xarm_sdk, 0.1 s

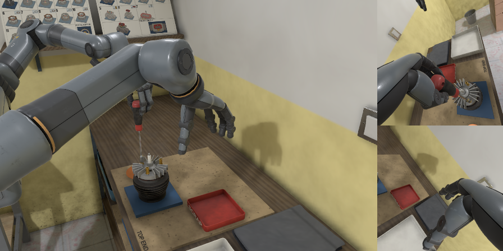R 514 -334 419, 0 1 -100, 94 35 0, 96, tips 17 -13 122, 29 106 123, 6 107 125, -18 107 121. L 493 54 352, -1 1 -100, -43 90 1, 24, tips 16 -27 123, 26 -70 124, 6 -64 123, -13 -40 60. Base. Camera 222 -862 738, 40 81 -43, 89 -45 -2
right.set_servo_cartesian([514.2, -334.2, 418.6, 179.8, -0.3, 110.6])
right.set_gripper_position(850)
right.move_thumb(16.9, -12.8, 121.9)
right.move_index(29.1, 106.0, 123.5)
right.move_middle(5.6, 107.1, 124.6)
right.move_ring(-18.0, 106.9, 121.1)
left.set_servo_cartesian([492.8, 53.6, 352.2, 179.2, -0.3, -154.4])
left.set_gripper_position(212)
left.move_thumb(16.0, -26.6, 122.9)
left.move_index(25.6, -70.1, 124.5)
left.move_middle(5.6, -63.9, 122.8)
left.move_ring(-13.3, -40.4, 60.2)
base.move(0.0, 0.0, 0.0)

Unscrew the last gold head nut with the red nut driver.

right.set_servo_cartesian([514.7, -335.2, 417.8, 179.8, -0.3, 110.6])
right.move_thumb(16.8, -12.7, 121.9)
right.move_index(29.1, 105.9, 123.5)
right.move_middle(5.6, 107.0, 124.6)
right.move_ring(-18.0, 106.8, 121.1)
left.set_servo_cartesian([493.0, 52.4, 352.5, 179.5, 0.0, -131.4])
left.set_gripper_position(82)
left.move_thumb(18.9, -39.4, 119.7)
left.move_index(24.7, -59.5, 121.8)
left.move_middle(5.6, -62.8, 122.4)
left.move_ring(-13.2, -40.9, 58.1)
base.move(0.0, -0.1, 0.0)
